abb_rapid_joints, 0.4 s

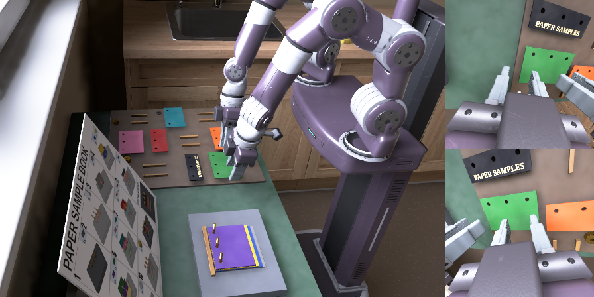R joints -24 10 45 102 44 17 -17, 372 -3 860, 9 26 -96, 0 -97 -26, 37. L joints -6 3 52 103 44 20 -35, 372 104 858, 10 -25 -96, 0 -97 25, 37. Torso joints 667. Base. Camera 623 941 1555, -20 -79 -59, -98 19 8
T_ROB_R: MoveAbsJ [-23.6,10.2,44.6,101.7,43.6,17.1,-16.9], vmax, fine, tool0;
T_ROB_R: g_MoveTo 37.0;
T_ROB_L: MoveAbsJ [-5.6,2.7,52.2,103.2,44.4,20.0,-35.2], vmax, fine, tool0;
T_ROB_L: g_MoveTo 36.9;
Set_torso [667.1];
Set_base [0.0,0.0,0.0];

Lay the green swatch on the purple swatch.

T_ROB_R: MoveAbsJ [-20.8,9.5,45.5,102.5,43.0,18.0,-18.9], vmax, fine, tool0;
T_ROB_L: MoveAbsJ [-8.9,3.9,51.4,103.0,44.9,20.2,-32.5], vmax, fine, tool0;
Set_base [0.2,0.0,0.0];
